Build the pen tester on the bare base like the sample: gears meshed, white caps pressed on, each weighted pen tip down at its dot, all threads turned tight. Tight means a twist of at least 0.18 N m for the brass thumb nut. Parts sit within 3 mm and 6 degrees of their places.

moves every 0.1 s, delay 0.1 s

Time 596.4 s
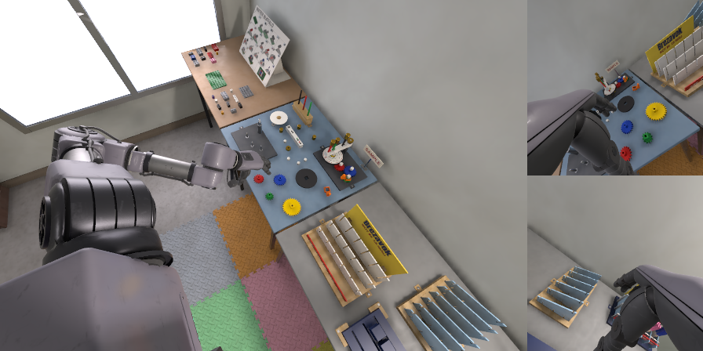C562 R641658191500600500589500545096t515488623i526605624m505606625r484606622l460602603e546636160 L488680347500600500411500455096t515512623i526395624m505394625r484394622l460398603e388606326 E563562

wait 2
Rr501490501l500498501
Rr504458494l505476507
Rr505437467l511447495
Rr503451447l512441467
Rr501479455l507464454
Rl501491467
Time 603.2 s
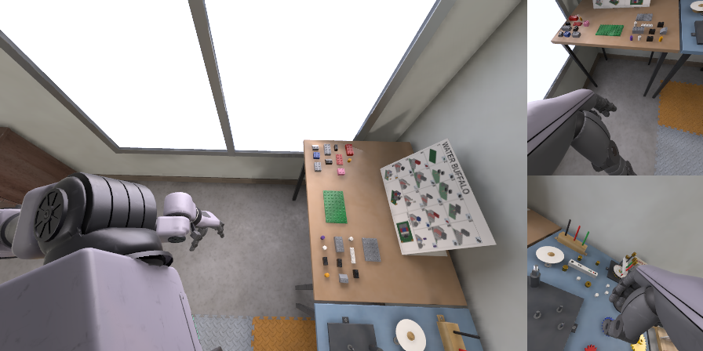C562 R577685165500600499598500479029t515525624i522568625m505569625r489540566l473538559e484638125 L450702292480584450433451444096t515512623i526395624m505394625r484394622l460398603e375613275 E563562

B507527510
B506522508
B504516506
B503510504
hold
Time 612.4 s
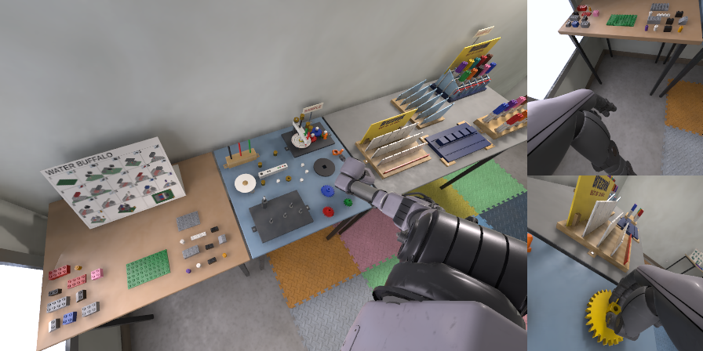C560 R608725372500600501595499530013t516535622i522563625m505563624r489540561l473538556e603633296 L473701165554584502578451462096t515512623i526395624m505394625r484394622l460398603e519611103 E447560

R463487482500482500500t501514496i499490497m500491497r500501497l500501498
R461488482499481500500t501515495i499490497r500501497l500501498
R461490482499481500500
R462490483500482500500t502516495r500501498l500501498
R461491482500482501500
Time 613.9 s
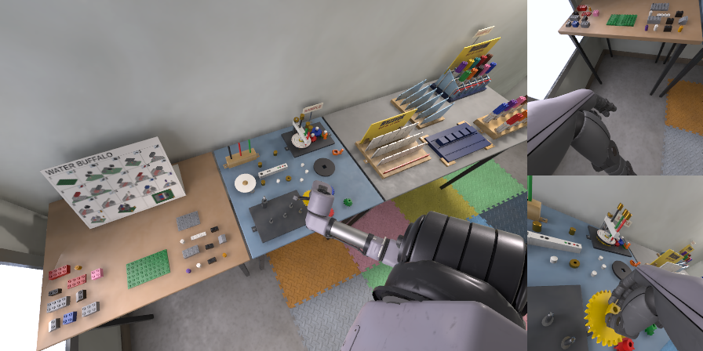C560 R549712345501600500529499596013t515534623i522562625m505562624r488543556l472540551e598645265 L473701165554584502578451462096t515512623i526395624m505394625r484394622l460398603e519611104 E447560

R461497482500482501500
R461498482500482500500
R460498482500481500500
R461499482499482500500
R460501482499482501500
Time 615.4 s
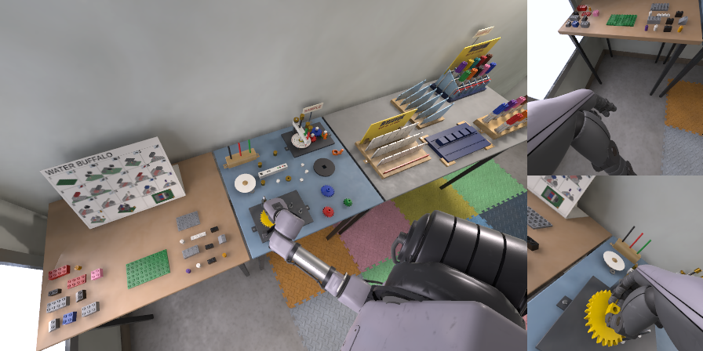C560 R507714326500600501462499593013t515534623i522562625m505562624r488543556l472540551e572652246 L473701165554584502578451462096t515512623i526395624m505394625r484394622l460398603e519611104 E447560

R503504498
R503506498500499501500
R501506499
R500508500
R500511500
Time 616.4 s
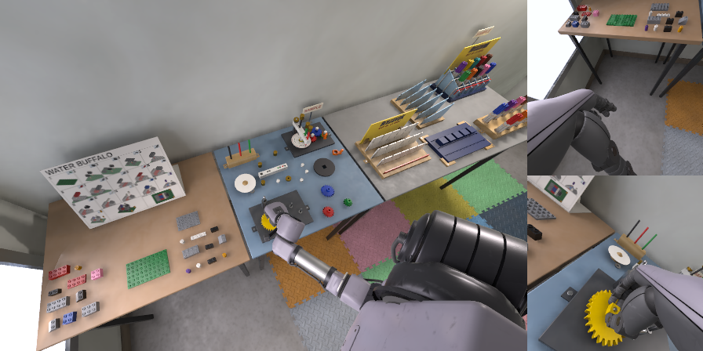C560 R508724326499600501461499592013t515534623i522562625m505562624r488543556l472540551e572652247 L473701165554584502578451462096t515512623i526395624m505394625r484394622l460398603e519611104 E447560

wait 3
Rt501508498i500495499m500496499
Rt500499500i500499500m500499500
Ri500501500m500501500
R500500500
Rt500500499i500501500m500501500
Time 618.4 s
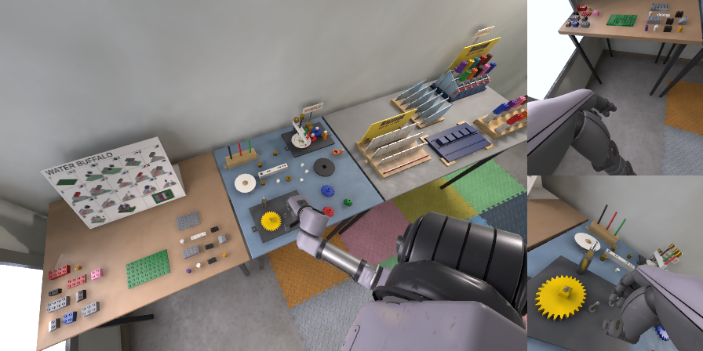C560 R536713332499600501483499599029t515525624i522569625m505568625r489540565l473538559e600643254 L473701165554584503578451462096t515512623i526395624m505394625r484394622l460398603e519611103 E447560

R555503511500513499500
R556505512500513499500
R556506512500513499500
R550507510500512499500
R539506508500510500500
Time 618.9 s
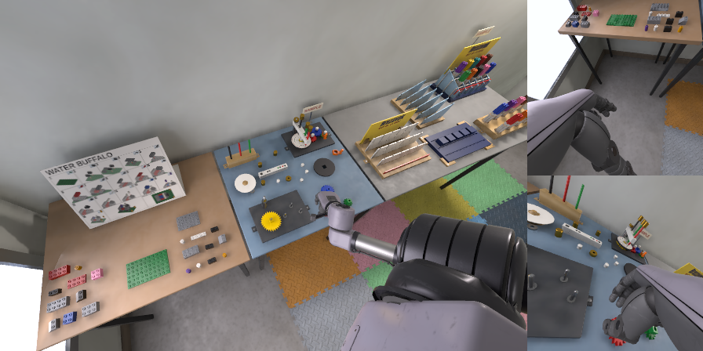C560 R564716337500600500506500600029t515525624i522569625m505568625r489540566l473537559e619629265 L473701165554584503578451462096t515512623i526395624m505394625r484394622l460398603e519611103 E447560

R523505504500506500500
R508502502
hold
hold
R500512499
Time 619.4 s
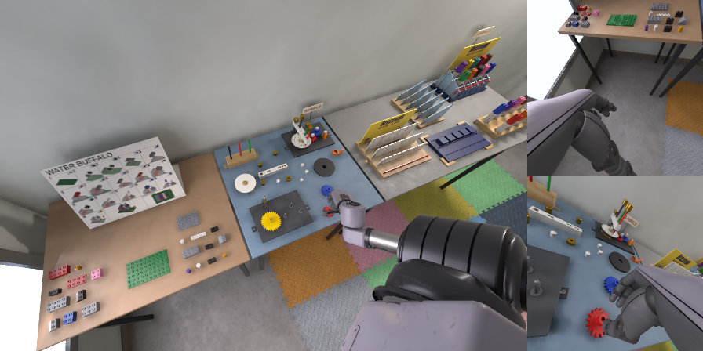C560 R572717339500600500513500599029t515525624i522569625m505568625r489540566l473537559e621627267 L473701165554584502578451462096t515512623i526395624m505394625r484394622l460398603e519611103 E447560

R501524497
R500528497
R500522498
R500512500
hold
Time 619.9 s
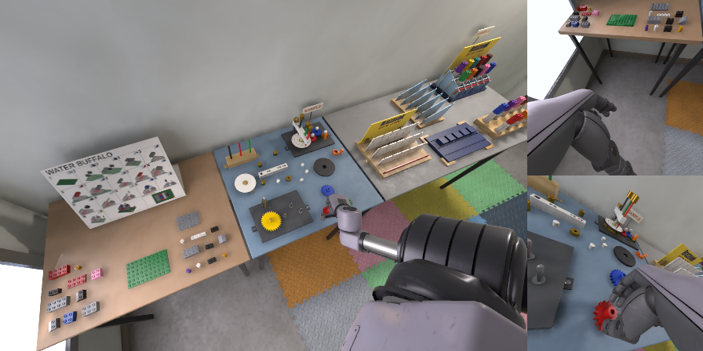C560 R573727338500600500513500599029t515525624i522569625m505568625r489540566l473537559e614633264 L473701165554584502578451462096t515512623i526395624m505394625r484394622l460398603e519611104 E447560

R500501500
hold
Rt500501500i500499500
R501500501i500499500
Rt501507499i500497500m500498500r500500499l500500499
Rt500502500i500498500r500500501l500500501
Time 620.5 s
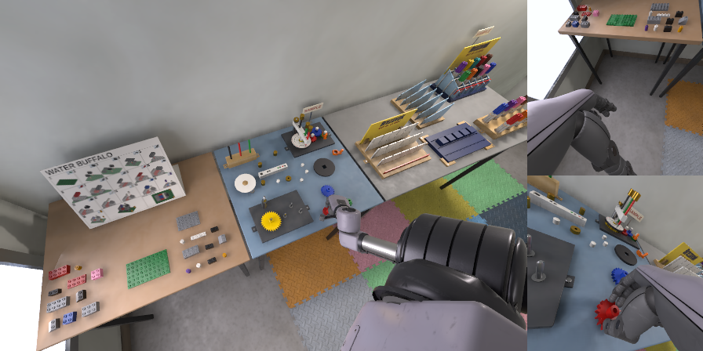C560 R573728338500600500513500599026t515527624i522567625m505568625r489540565l473537559e614633264 L473701165554584502578451462096t515512623i526395624m505394625r484394622l460398603e519611104 E447560

Rt500503500i500496500m500495500r500500501l500500501
Rt500502501i500496500m500496501
Ri500496500m500496500
Rt500503500i500496500m500496500
Ri500498500m500499500
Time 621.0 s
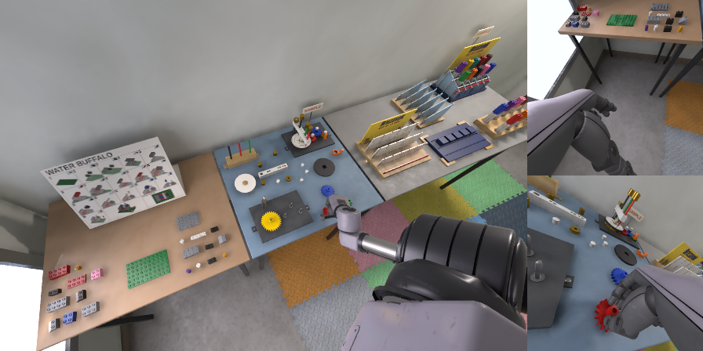C560 R573728338500600500513500599016t515531624i522561625m505561625r489540566l473537560e614633264 L473701165554584502578451462096t515512623i526395624m505394625r484394622l460398603e519611103 E447560

Rt500508498i500497499m500497499r500500499l500500499
Rt501515495i499493498m500493497r500500497l500500497
Rt502517494i499492497m500492496
R498498500i499492497m500492497r500500497l500500497
R490491499i499491497r500500497l500500498
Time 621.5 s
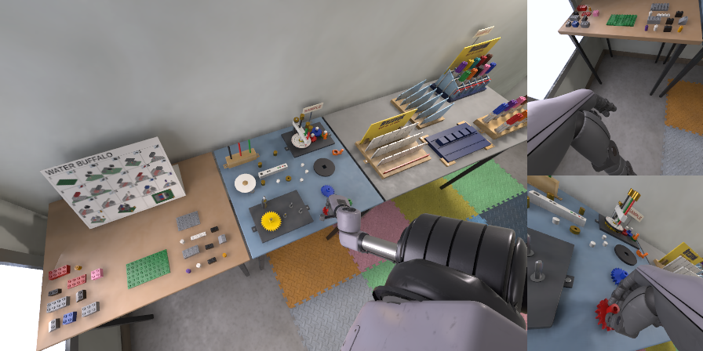C560 R573728338500600500513500599010t515535623i522560625m505560624r489540563l473537557e614633264 L473701165554584502578451462096t515512623i526395624m505394625r484394622l460398603e519611104 E447560

R480484498t502515495m500492497r500500497l500500498
R467479496t502516495r500500497l500500498
R459477496t502516494r500501497l500500498
R454477495l500501498
R452478495t502515495r500501497l500501498
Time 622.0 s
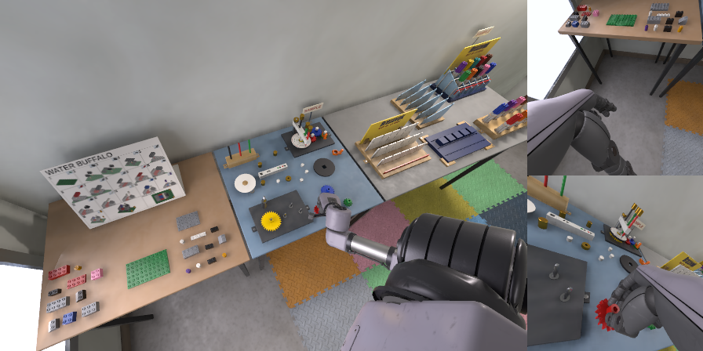C560 R556718337500600500513500599009t515535623i522560625m505559625r488541558l473538553e608638260 L473701165554584502578451462096t515512623i526395624m505394625r484394622l460398603e519611104 E447560

R452481495t502514495i499492497m500493497r500501498
R451484495l500501499
R451488495t501513495r500501499l500501499
R452492495t501513496
R459501495l500501499
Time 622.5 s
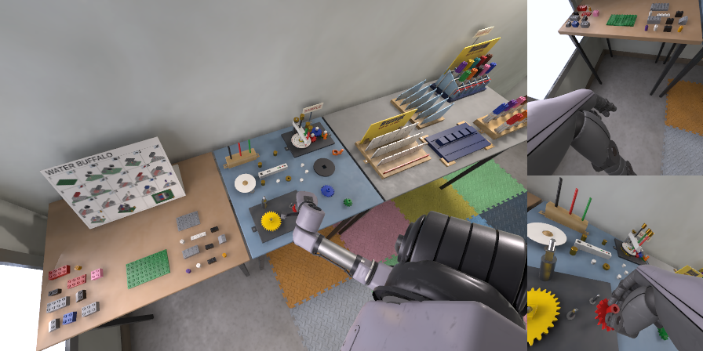C560 R532710334500600500513500599010t515535623i522559625m505559625r488543556l472539551e586649252 L473701165554584502578451462096t515512623i526395624m505394625r484394622l460398603e519611104 E447560

R468508496t502515495
R483508498
hold
hold
hold
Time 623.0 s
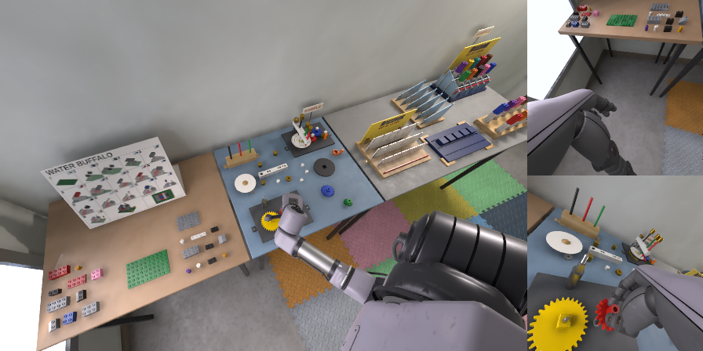C560 R523712333501600500513500599010t515535624i522559625m505559625r488543556l472540551e576652250 L473701165554584502578451462096t515512623i526395624m505394625r484394622l460398603e519611104 E447560

hold
hold
R500503498500505500500
R500505497501509500500
R499507497501507500500
R500507499500503500500
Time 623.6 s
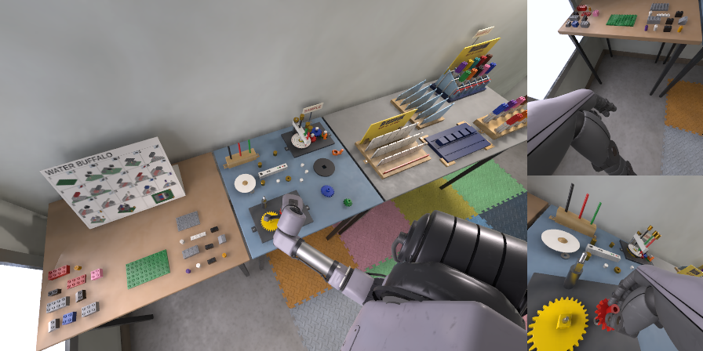C560 R523714332500600501521499598010t515535624i522559625m505559625r488543556l472540551e574652249 L473701165554584502578451462096t515512623i526395624m505394625r484394622l460398603e519611104 E447560

R500507501
R500507501t502514495i499493498
R500509500
R500512500
R500514500
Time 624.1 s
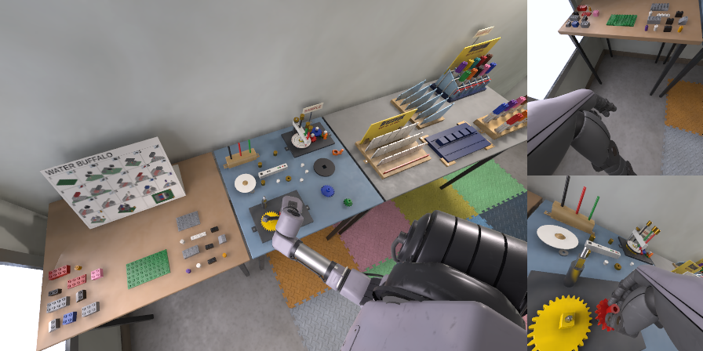C560 R523718332500600501522499598010t515535623i522560625m505559625r488543556l472540551e573653250 L473701165554584502578451462096t515512623i526395624m505394625r484394622l460398603e519611103 E447560

R500515500
R500513500
R500511500
Rt502513496
hold
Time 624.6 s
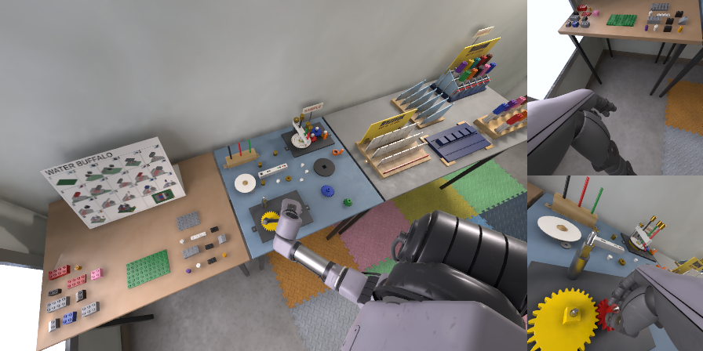C560 R523724332500600501522499598010t515535623i522560625m505559625r488543556l472540551e572653251 L473701165554584502578451462096t515512623i526395624m505394625r484394622l460398603e519611104 E447560

hold
Rt502510497i500495498m500495498
Rt501503499i500498499m500498499
Rt500499500i500501500m500501500
hold
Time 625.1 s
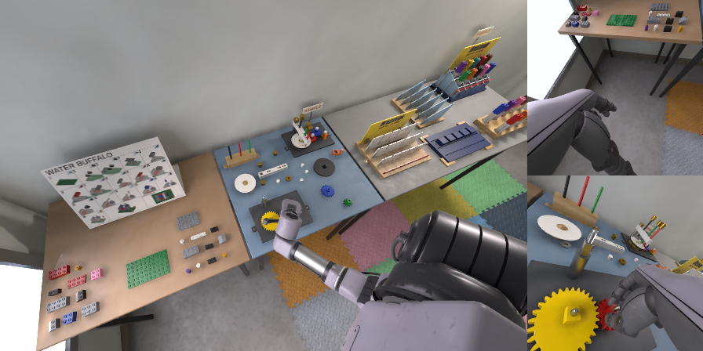C560 R523724332500600501522499598011t516534624i522560625m505560625r488543556l472540551e572653251 L473701165554584502578451462096t515512623i526395624m505394625r484394622l460398603e519611104 E447560

Ri500501500m500501500
Rt500499500i500501500m500501500
Rt500497500i500503500m500503500
R500498500t500498500i500502500
R500490500t500495500i500505500m500505500r500499502l500499502
R502481502500501500500t500495500i500505500m500505500r500499505l500499504
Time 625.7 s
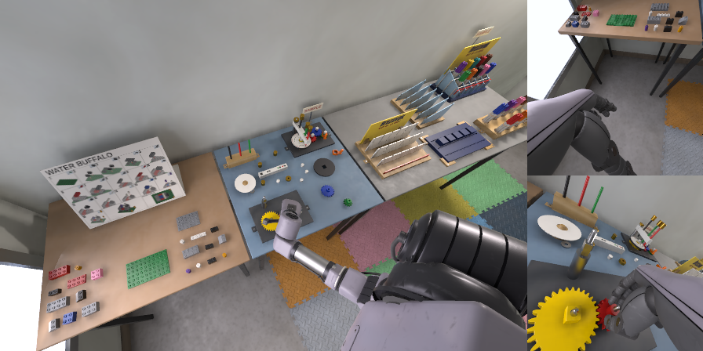C560 R523724332500600501522499598018t515531624i522564625m505564625r488543556l472540551e572653251 L473701165554584502578451462096t515512623i526395624m505394625r484394622l460398603e519611103 E447560

R513478508500506500500t500495500r500497506l501498505
R526480516500511500500i500502500r500498506l500498505
R535486522500515500500m500501500r500499505l500499504
R538490525500517500500l500500503
R540494526500519499500
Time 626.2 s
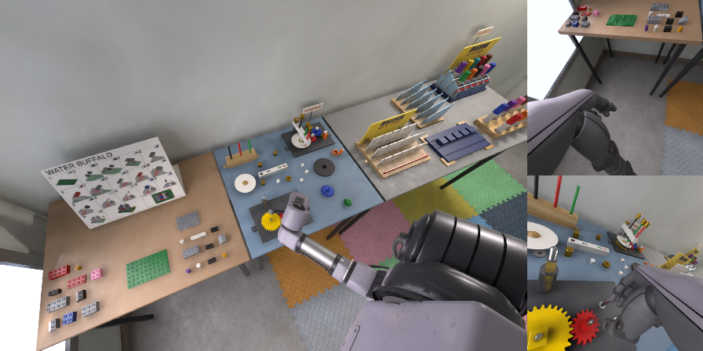C560 R534715339500600501538500593028t515525624i522568625m505568625r489540565l473538558e582651259 L473701165554584502578451462096t515512623i526395624m505394625r484394622l460398603e519611103 E447560

R539497525500518499500r500500501
R540500525500518500500
R540501524500518500500
R541502525500518499500
R540503526500518499500
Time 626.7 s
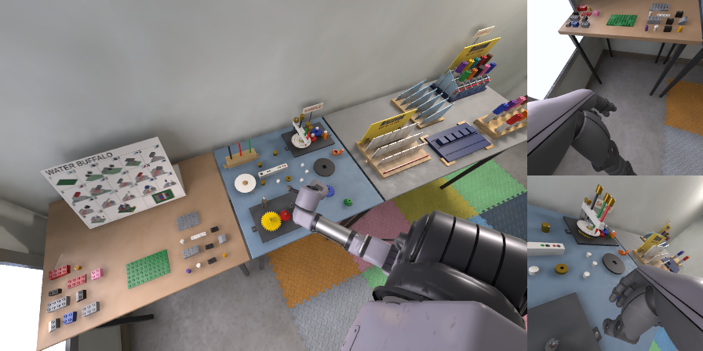C560 R554714352500600501565500576028t515525624i522568625m505569625r489540566l473538559e593646275 L473701165554584503578451462096t515512623i526395624m505394625r484394622l460398603e519611103 E447560

R539504525500518500500
R539505525500517500500
R534505521500515500500
R526505517500512500500
R515504510500507500500
